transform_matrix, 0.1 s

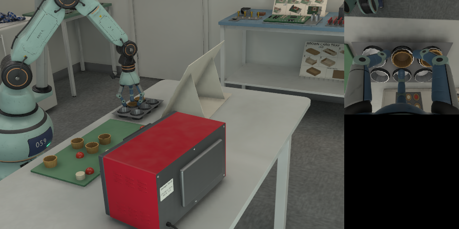R 288 333 791, 0 0 -100, 51 86 1, 56, tips 0 -36 147, 31 18 146, -31 18 146. Base. Camera 1295 -1247 1520, -42 82 -40, 90 43 -5
matrix: -0.859 0.512 0.004 0.288 0.512 0.859 0.004 0.333 -0.002 0.005 -1.000 0.791; gripper: 0.056; thumb: 0.000 -0.036 0.147; index: 0.031 0.018 0.146; middle: -0.031 0.018 0.146
base: 0.000 0.000 0.000

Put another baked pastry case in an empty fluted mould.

matrix: -0.859 0.512 0.004 0.291 0.512 0.859 0.004 0.322 -0.002 0.005 -1.000 0.815; gripper: 0.063; thumb: 0.000 -0.040 0.147; index: 0.034 0.020 0.146; middle: -0.034 0.020 0.146
